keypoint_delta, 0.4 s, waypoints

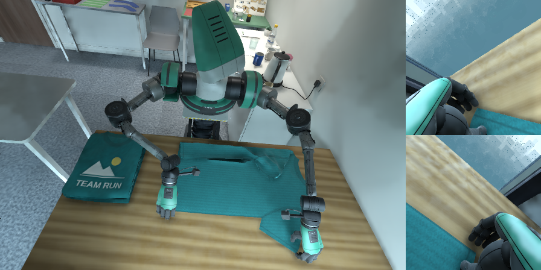R -50 809 267, -1 100 1, -2 1 -100, 34, tips 15 22 125, 21 72 125, 4 71 125, -12 72 122, -28 74 109. L 457 807 126, 1 100 0, -15 0 99, 35, tips 16 -22 125, 21 -71 126, 4 -71 125, -13 -72 122, -27 -74 109. Base. Camera 829, 8 76 64, 99 -10 0

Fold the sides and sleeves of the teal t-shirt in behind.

R500510500500500496500500505t500500500i500500500m500500500r500500500l500501500 L500511499501500496499500505t500499500i500500500m500500500r500500500l500499500 B500500500
